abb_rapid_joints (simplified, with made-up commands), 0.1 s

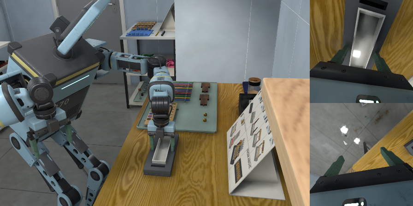R joints 141 74 -86 129 -73 103 -108, 379 -329 233, 0 0 -100, 25 97 0, 110. L joints 119 17 -98 79 88 -81 -7, 569 65 43, 0 1 -100, 94 34 0, 76. Torso joints 322. Base. Camera 1135 -871 804, -48 76 -45, 86 51 -5
T_ROB_R: MoveAbsJ [140.5,73.9,-86.1,128.8,-72.8,102.9,-108.4], v10, fine, tool0;
T_ROB_R: g_MoveTo 110.0;
T_ROB_L: MoveAbsJ [119.2,16.8,-97.6,79.3,88.1,-81.4,-7.2], v10, fine, tool0;
T_ROB_L: g_MoveTo 76.4;
Set_torso [321.5];
Set_base [0.0,0.0,0.0];

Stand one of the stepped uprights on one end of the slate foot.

T_ROB_L: MoveAbsJ [120.2,17.3,-96.8,80.2,88.8,-82.6,-6.9], v50, fine, tool0;
Set_base [-0.3,0.1,0.0];
